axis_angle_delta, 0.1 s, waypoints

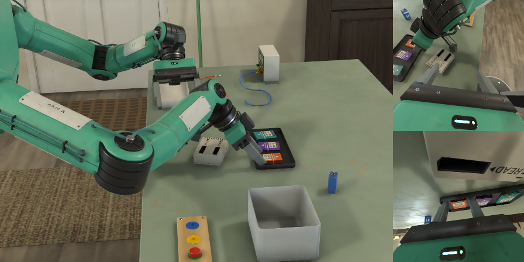R 736 -168 20, 60 -6 -79, 10 99 0, 49. L 558 -30 126, -1 -77 -64, -100 0 1, 94. Camera 383 -1443 727, 14 89 -43, 98 -17 -4

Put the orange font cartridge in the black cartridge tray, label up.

right position: -1.0 0.1 5.0; rotation: -0.18 -0.89 -0.42 0.1
left position: -0.1 0.1 0.0
